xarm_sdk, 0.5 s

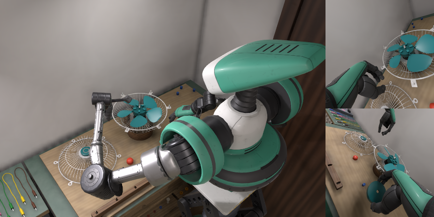R 323 -75 176, 0 1 -100, 90 44 1, 61, tips 15 9 125, 24 84 125, 6 84 125, -10 41 57, -22 42 51. L 534 178 234, 3 0 -100, -86 51 -2, 13, tips 16 -33 124, 24 -61 126, 6 -61 125, -10 -41 66, -21 -40 59. Base. Camera -349 637 1159, 56 -49 -67, -64 -77 4
right.set_servo_cartesian([322.9, -75.1, 175.7, 179.6, -0.3, 116.0])
right.set_gripper_position(537)
right.move_thumb(14.6, 8.5, 124.5)
right.move_index(24.0, 84.2, 125.4)
right.move_middle(6.2, 84.2, 125.2)
right.move_ring(-9.9, 41.4, 56.9)
right.move_little(-21.8, 41.6, 51.4)
left.set_servo_cartesian([533.9, 177.5, 234.0, -178.8, 0.9, -120.6])
left.set_gripper_position(119)
left.move_thumb(15.5, -32.7, 124.5)
left.move_index(23.6, -60.8, 125.6)
left.move_middle(6.3, -61.4, 125.1)
left.move_ring(-9.8, -40.6, 66.3)
left.move_little(-21.1, -39.5, 59.2)
base.move(0.0, 0.0, 0.0)

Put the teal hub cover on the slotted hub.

right.set_servo_cartesian([404.6, -47.4, 232.5, 179.8, -0.5, 113.0])
right.set_gripper_position(404)
right.move_thumb(15.9, 29.5, 122.5)
right.move_index(23.0, 72.5, 124.4)
right.move_middle(6.1, 73.8, 123.4)
right.move_ring(-10.5, 41.8, 56.5)
right.move_little(-21.5, 41.5, 51.2)
left.set_servo_cartesian([528.1, 237.5, 233.8, -180.2, 0.2, -130.4])
left.set_gripper_position(123)
left.move_thumb(15.4, -32.7, 124.5)
left.move_index(23.6, -60.7, 125.6)
left.move_middle(6.3, -61.3, 125.2)
left.move_ring(-9.9, -40.6, 66.5)
left.move_little(-20.8, -39.6, 59.2)
base.move(0.0, -0.1, 0.0)
